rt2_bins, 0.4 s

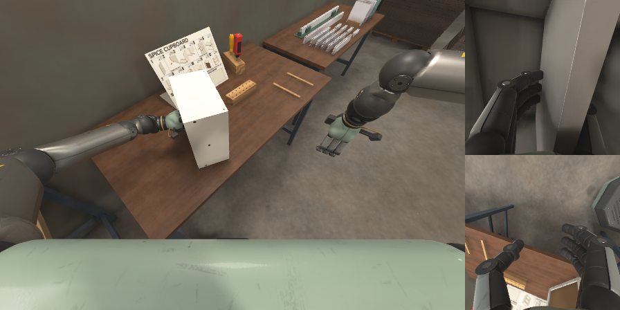R 504 -351 203, 25 -9 -97, -86 43 -26, 63, tips 0 -41 145, 23 40 147, 0 40 147, -23 39 147. L 646 132 160, 22 -97 -11, -7 9 -99, 9, tips 0 20 145, 23 -6 146, 0 -7 145, -23 -8 144. Base. Head 0 57. Camera 128 1 696, 54 0 -84, 0 -100 0

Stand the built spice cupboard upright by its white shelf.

0 128 128 128 128 128 128 129 128 128 128 128 128 128 128 128 128 128 128 128 128 128 124 128 128 128 255 128 128 128 128 128 128 128 128 128 128 128 128 128 128 128 128 128
